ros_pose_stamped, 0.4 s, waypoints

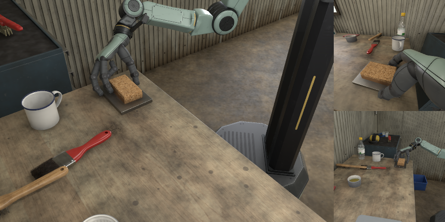R 560 407 21, -35 46 -82, 74 67 6, 91, tips 21 3 149, 31 99 151, 9 126 149, -13 51 67. Camera 288 1220 610, 11 -76 -64, -99 -15 0
pose: {position: {x: 0.5599, y: 0.4068, z: 0.0209}, orientation: {x: -0.376, y: -0.876, z: -0.147, w: 0.265}}
gripper: {position: 0.0908}
thumb: {thumb_x: 0.0213, thumb_y: 0.0029, thumb_z: 0.1494}
index: {index_x: 0.0312, index_y: 0.0995, index_z: 0.1510}
middle: {middle_x: 0.0093, middle_y: 0.1260, middle_z: 0.1494}
ring: {ring_x: -0.0134, ring_y: 0.0512, ring_z: 0.0670}

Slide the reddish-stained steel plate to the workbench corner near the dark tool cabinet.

pose: {position: {x: 0.5663, y: 0.4013, z: 0.0192}, orientation: {x: -0.377, y: -0.877, z: -0.147, w: 0.260}}
gripper: {position: 0.0770}
thumb: {thumb_x: 0.0203, thumb_y: 0.0050, thumb_z: 0.1496}
index: {index_x: 0.0306, index_y: 0.1001, index_z: 0.1510}
middle: {middle_x: 0.0096, middle_y: 0.1232, middle_z: 0.1499}
ring: {ring_x: -0.0133, ring_y: 0.0509, ring_z: 0.0675}
